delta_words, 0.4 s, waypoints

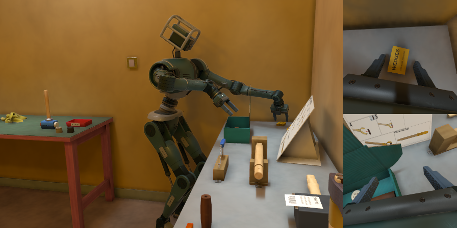R 334 340 1728, 66 68 -32, -43 -1 -90, 110. L 752 487 2154, 29 85 43, 83 0 -56, 68. Base. Camera 533, -1 19 98, 100 3 0

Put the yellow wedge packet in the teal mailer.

R left 1 L right 7 down 33 away 8 cw 1 close 1 B500500500
